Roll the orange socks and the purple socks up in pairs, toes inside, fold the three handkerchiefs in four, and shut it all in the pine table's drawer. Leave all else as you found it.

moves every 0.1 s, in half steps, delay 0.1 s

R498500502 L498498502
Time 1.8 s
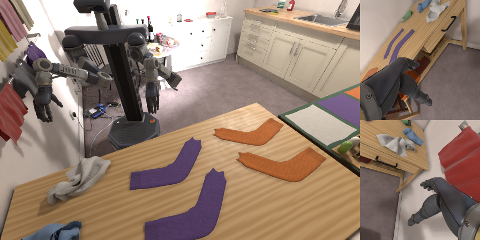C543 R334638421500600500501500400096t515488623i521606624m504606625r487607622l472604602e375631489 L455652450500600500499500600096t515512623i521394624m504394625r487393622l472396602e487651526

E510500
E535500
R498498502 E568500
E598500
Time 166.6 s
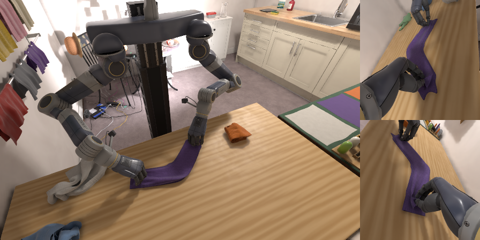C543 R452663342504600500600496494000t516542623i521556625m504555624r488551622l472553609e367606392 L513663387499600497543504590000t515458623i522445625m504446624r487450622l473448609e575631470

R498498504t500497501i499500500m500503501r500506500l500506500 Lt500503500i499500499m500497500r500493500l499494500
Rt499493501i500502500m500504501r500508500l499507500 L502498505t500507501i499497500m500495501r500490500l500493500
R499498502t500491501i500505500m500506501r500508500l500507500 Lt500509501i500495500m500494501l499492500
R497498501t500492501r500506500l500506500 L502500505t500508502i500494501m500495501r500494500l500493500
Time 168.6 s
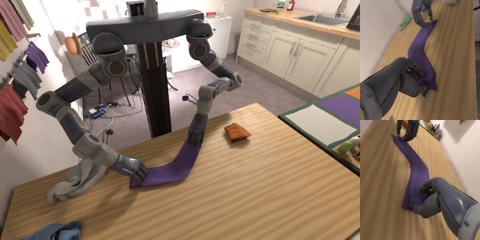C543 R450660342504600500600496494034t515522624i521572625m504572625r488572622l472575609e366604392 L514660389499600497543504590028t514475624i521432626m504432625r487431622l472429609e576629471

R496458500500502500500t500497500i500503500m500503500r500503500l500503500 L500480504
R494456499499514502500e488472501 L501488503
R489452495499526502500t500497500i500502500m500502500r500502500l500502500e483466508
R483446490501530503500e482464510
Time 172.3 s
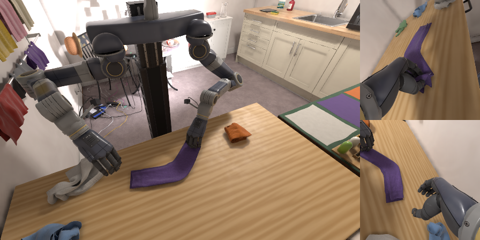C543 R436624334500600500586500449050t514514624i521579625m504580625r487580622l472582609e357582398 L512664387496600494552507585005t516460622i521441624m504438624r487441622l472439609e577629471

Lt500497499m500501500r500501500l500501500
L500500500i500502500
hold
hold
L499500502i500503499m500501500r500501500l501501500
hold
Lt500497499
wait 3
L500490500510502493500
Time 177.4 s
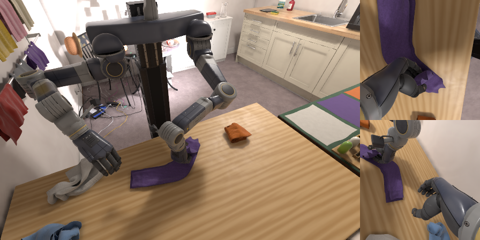C543 R436624334500600500586500449050t515514624i521579625m504580625r487580622l472582609e357582398 L502658372546556569531417547027t515474624i521432625m504432625r487432622l473430609e545604401

L489490486491500505500m500499500l500499500
L492492488493500506500t500501500i500499500m500499500r500499500l500499500
L494492493493502506500l500499500
L497490497489500506500
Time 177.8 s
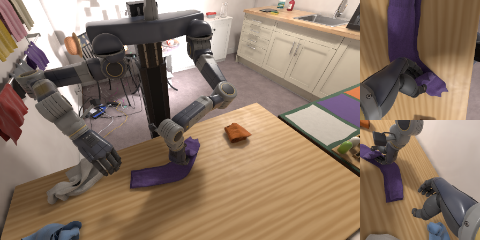C543 R436624334500600500586500449050t515514624i521579625m504580625r487580622l472582609e357582398 L500657369544562565534421551029t515475624i521431625m504431625r487431622l473429609e545603400

L500486500482500510500e530498511
L503486503478500514500e544502520
L506484507477500516500
L505482509477500516500
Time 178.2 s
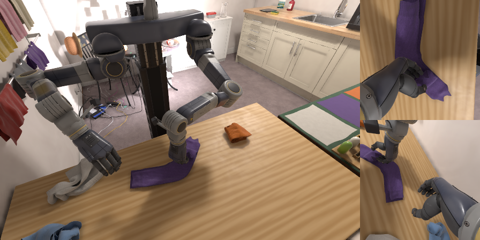C543 R436624334500600500586500449050t515514624i521579625m504580625r487580622l472582609e357582398 L500654368538574556541432561029t515475624i521431625m504431625r487430622l473428609e551603403

L504480511475500517500
L506478511475500517500
L508476512476500515500
L509476515477500516500
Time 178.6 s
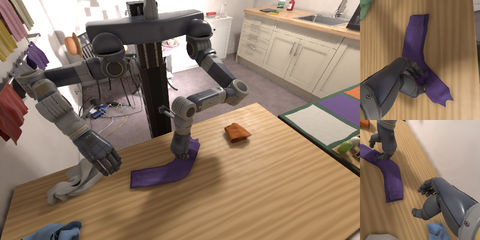C543 R436624334500600500586500449050t515514624i521579625m504580625r487580622l472582609e357582398 L501650369528587541548451572029t515475624i521431625m504431625r487430622l473428609e561607410

L511476518477500516500
L510478518478500514500
L507486510
hold
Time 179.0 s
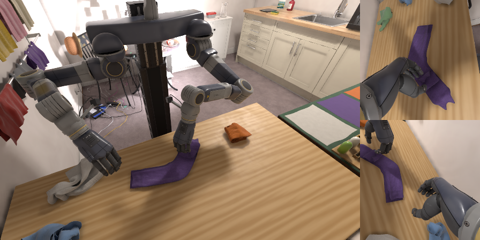C543 R436624334500600500586500449050t514514624i521579625m504580625r487580622l472582609e357582398 L502646372518595526553469579029t515475624i521431625m504431625r487430622l473428609e569611419

L501500503500500500500
hold
hold
L513502525494500504500e520510529
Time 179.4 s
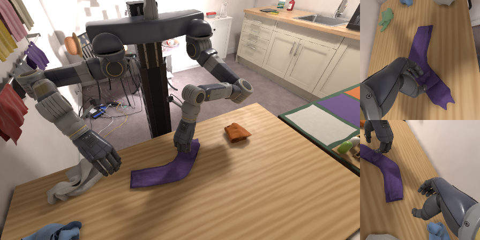C543 R436624334500600500586500449050t515514624i521579625m504580625r487580622l472582609e357582398 L502646372518595525553469579029t515475624i521431625m504431625r487430622l473428609e570612420

L523506546487500509500r500501500l500501500e537526563
L527508552483500512500t500496500i500502500m500501500
L525508551484500510500t500499500i500501500
L523512546484500510500t500497500i500501500
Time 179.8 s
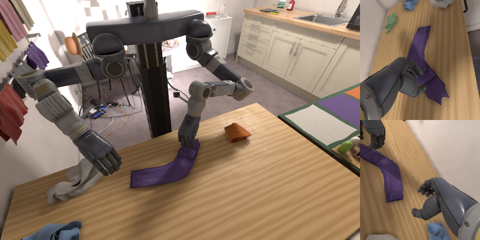C543 R437624334500600500586500449050t515514624i521579625m504580625r487580622l472582609e357582398 L507647380511598516555480581027t515474624i521432625m504431625r487431622l472429609e576617432

L519516540484500510500t500501500r500501500l500501500
L516516533484500510500t500497500i500502500m500501500
L514516528485500509500t500501500i500499500m500499500r500501500l500501500
L512518521484500510500t500496500i500502500m500501500
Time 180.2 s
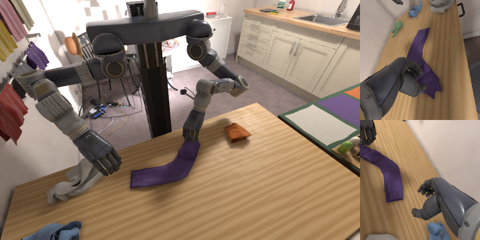C543 R436624334500600500586500449050t515514624i521579625m504580625r487580622l472582609e357582398 L510651387503600504555495583025t515472624i521433625m504432625r487432622l472430609e578625452

L509520515484500510500t500501500i499500500
L503522508i500501500
L500526504497500501500
L500530500
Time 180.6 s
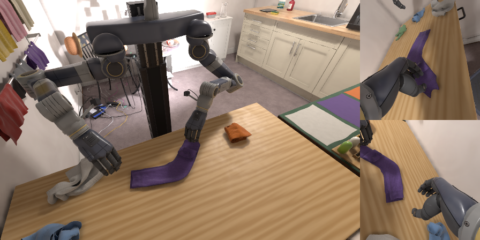C543 R436624334500600500586500449050t515514624i521579625m504580625r487580622l472582609e357582398 L511656389497600496556505583024t515473624i521433625m504433625r487432622l472430609e576629468

L502532501
L501534503
L501534503t500498500i500502500m500502500r500502500l500502500
L499520502t500497500m500501500
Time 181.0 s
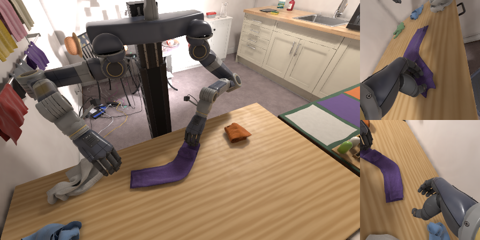C543 R436624334500600500586500449050t515514624i521579625m504580625r487580622l472582609e357582398 L511663389497600496555505583025t515473624i521433625m504433625r487432622l472430609e575630472

L498506499t500498500i500502500m500503500r500503500l500503500
L497502497t500498500m500501500r500506500l500506500
L497502497t501494499i500503500m500502500
Lt501490497i499505498m500502499
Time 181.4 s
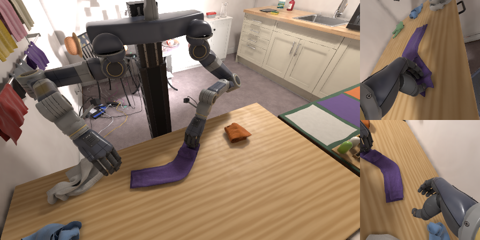C543 R436624334500600500586500449050t515514624i521579625m504580625r487580622l472582609e357582398 L511665389498600496555505583020t515471624i521436625m504435625r487437622l472436609e574631472

L498502499t501490497i499505498m500503499r500502500l500502500
L498500499i500504499r500502500l500502500
L498498499
L498500499
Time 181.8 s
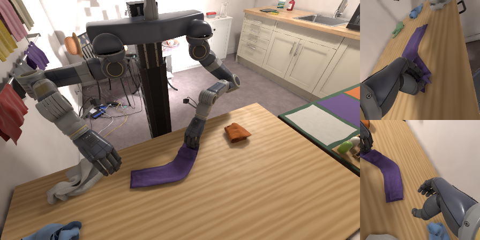C543 R436624334500600500586500449050t515514624i521579625m504580625r487580622l472582609e357582398 L510665388498600496555505583006t516461621i521441624m504438624r488441622l472439609e574631471

Lt500499500i500501500m500501500
Lr500501500
Lt500498500i500501500l500501500
Lm500501500r500501500
L500500500t500498500i500501500r500501500l500501500
Li500502500m500501500l500501500
Lt500498500m500501500r500501500
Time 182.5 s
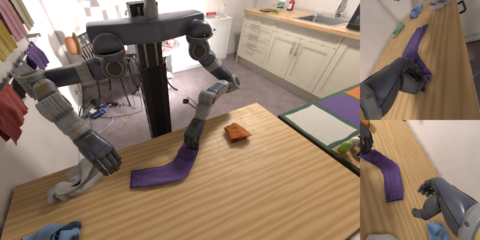C543 R436624334500600500586500449050t515514624i521579625m504580625r487580622l472582609e357582398 L510665388497600496555505583003t516459621i521443624m504440624r488442622l472440609e574632470

Lr500501500l501502500
Lt500497499i500502499m500502500r500502500
hold
Ll500501500
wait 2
L500488500510500493500
L497478497518500489500
